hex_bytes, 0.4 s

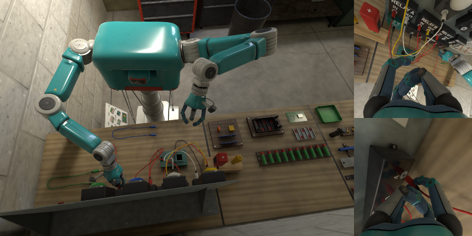R -269 932 72, 14 82 -56, 20 53 82, 0, tips 0 22 80, 11 0 122, 0 -8 98, -11 0 123. L 63 667 288, -18 80 -58, -24 -60 -76, 0, tips 0 -22 80, 15 0 123, 0 7 98, -15 0 123. Base. Camera 1860, 1 91 42, 100 -1 0

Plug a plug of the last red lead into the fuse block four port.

80C7E481679969F8FEFFF800800800800800800800800800800800800800800800800800800FFF800800800800800800800800800800800800800800800
